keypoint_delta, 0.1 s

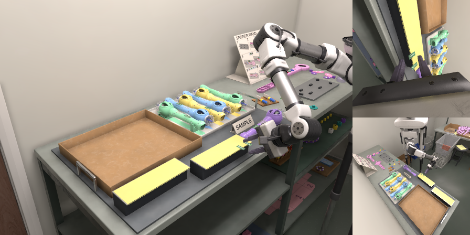R 253 573 891, -52 62 58, -42 -78 46, 34. Base. Camera 663, 0 46 89, 100 0 0

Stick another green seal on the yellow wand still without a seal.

R498502502500501500500501500 B500500500
